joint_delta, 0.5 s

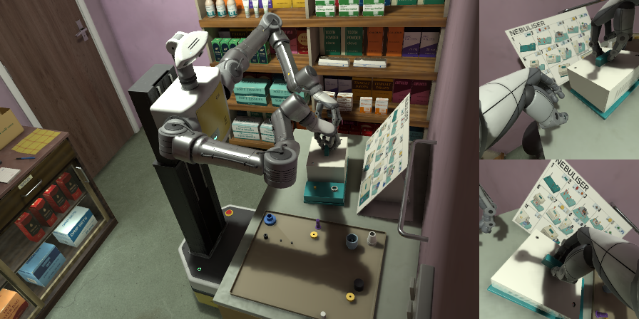R joints 84 23 -83 121 45 -95 108, 530 112 144, 2 -1 -100, 99 12 2, 12, tips 16 37 134, 26 66 135, 7 66 134, -11 47 60. L joints 31 97 -64 138 21 -23 90, 487 293 108, 3 -37 -93, -98 18 -11, 32, tips 15 -27 134, 26 -75 135, 7 -75 135, -11 -44 71. Torso joints 663. Base. Camera 832 -1061 1168, -39 65 -65, 91 37 -18

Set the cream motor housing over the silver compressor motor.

R492498492497489504501488t499522492i498490497m499489495r500500500 Lt500500500r500500500 B500500500
